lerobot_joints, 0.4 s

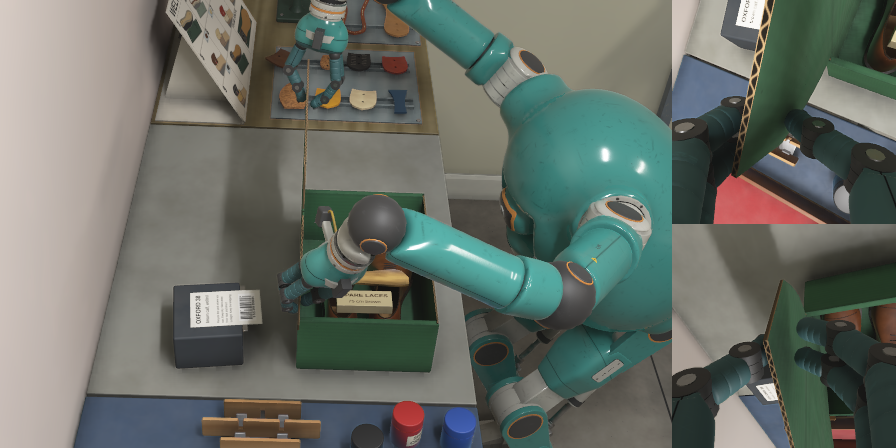R joints 149 61 -72 81 112 -103 -98, 540 -110 272, 20 16 -97, -91 41 -12, 10, tips 0 -12 146, 12 17 146, -12 15 147. L joints 139 79 -77 58 -65 95 -159, 634 343 243, 30 -36 -88, -95 -13 -27, 5, tips 0 9 146, 12 -12 147, -12 -13 147. Torso joints 325. Base. Camera 833 1269 1231, -19 -72 -67, -98 21 5
{"right_j1.pos": 148.5, "right_j2.pos": 61.1, "right_j3.pos": -71.9, "right_j4.pos": 80.6, "right_j5.pos": 112.0, "right_j6.pos": -102.8, "right_j7.pos": -97.8, "right_grip.pos": 8, "right_thumb_x.pos": 0.0, "right_thumb_y.pos": -11.9, "right_thumb_z.pos": 145.8, "right_index_x.pos": 11.5, "right_index_y.pos": 16.6, "right_index_z.pos": 146.3, "right_middle_x.pos": -11.5, "right_middle_y.pos": 14.7, "right_middle_z.pos": 146.8, "left_j1.pos": 139.0, "left_j2.pos": 79.4, "left_j3.pos": -76.7, "left_j4.pos": 58.2, "left_j5.pos": -64.9, "left_j6.pos": 95.1, "left_j7.pos": -158.9, "left_grip.pos": 4, "left_thumb_x.pos": 0.0, "left_thumb_y.pos": 9.2, "left_thumb_z.pos": 146.2, "left_index_x.pos": 11.5, "left_index_y.pos": -12.2, "left_index_z.pos": 146.7, "left_middle_x.pos": -11.5, "left_middle_y.pos": -13.1, "left_middle_z.pos": 146.9, "t1.pos": 324.9, "forward.pos": 0.0, "left.pos": 0.0, "turn_left.pos": 0.0}

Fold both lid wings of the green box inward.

{"right_j1.pos": 148.6, "right_j2.pos": 61.5, "right_j3.pos": -71.5, "right_j4.pos": 82.3, "right_j5.pos": 112.5, "right_j6.pos": -102.7, "right_j7.pos": -96.3, "right_grip.pos": 2, "right_thumb_x.pos": 0.0, "right_thumb_y.pos": -10.4, "right_thumb_z.pos": 144.9, "right_index_x.pos": 11.5, "right_index_y.pos": 10.4, "right_index_z.pos": 146.4, "right_middle_x.pos": -11.5, "right_middle_y.pos": 6.0, "right_middle_z.pos": 145.9, "left_j1.pos": 138.8, "left_j2.pos": 80.9, "left_j3.pos": -76.3, "left_j4.pos": 60.7, "left_j5.pos": -64.6, "left_j6.pos": 94.9, "left_j7.pos": -157.8, "left_grip.pos": 0, "left_thumb_x.pos": 0.0, "left_thumb_y.pos": 8.2, "left_thumb_z.pos": 145.2, "left_index_x.pos": 11.5, "left_index_y.pos": -4.5, "left_index_z.pos": 146.7, "left_middle_x.pos": -11.5, "left_middle_y.pos": -13.0, "left_middle_z.pos": 146.4, "t1.pos": 324.9, "forward.pos": 0.0, "left.pos": -0.1, "turn_left.pos": 0.0}
